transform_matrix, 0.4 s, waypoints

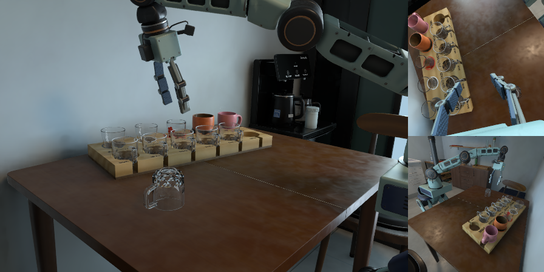R 585 288 226, 1 -33 -94, -97 22 -9, 81. Camera -81 898 373, 65 -71 -26, -73 -68 2
matrix: -0.232 -0.973 0.010 0.585 -0.918 0.215 -0.334 0.288 0.323 -0.087 -0.942 0.226; gripper: 0.081

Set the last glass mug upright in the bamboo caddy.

matrix: 0.034 -0.999 0.027 0.492 -0.908 -0.042 -0.416 0.383 0.417 -0.010 -0.909 0.232
